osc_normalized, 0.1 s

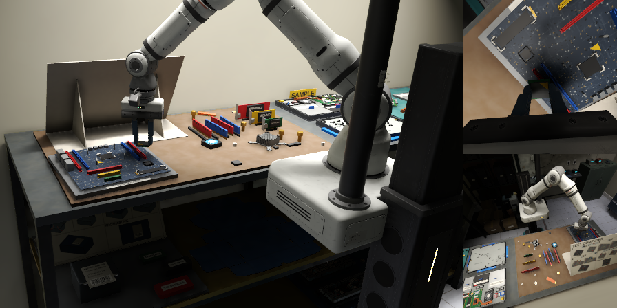R 490 403 930, 0 0 -100, 49 87 0, 29. Base. Camera -696 832 1430, 78 -48 -39, -50 -86 6

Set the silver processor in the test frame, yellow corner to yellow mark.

[0.048, 0.144, 0.012, -0.005, 0.001, 0.213, 0.56, 0.000, 0.000, 0.000]
